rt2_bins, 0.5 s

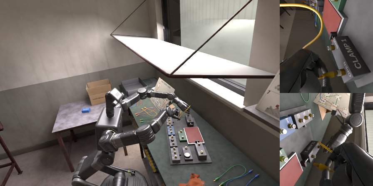R 607 57 189, 72 9 -68, -13 99 0, 0, tips 18 35 106, 18 56 109, 6 45 63, -10 43 56, -22 42 50. L 727 262 106, 73 12 -68, -16 99 -1, 0, tips 16 -36 106, 18 -57 109, 7 -45 63, -10 -43 56, -22 -42 51. Base. Camera 424 -1158 1025, -9 90 -42, 99 3 -13

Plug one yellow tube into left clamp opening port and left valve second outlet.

0 128 128 128 128 128 128 254 128 128 128 128 128 128 128 128 128 128 128 128 128 128 128 127 130 110 128 128 128 255 128 128 128 128 128 128 128 128 128 128 128 128 128 128 128 128 128 128
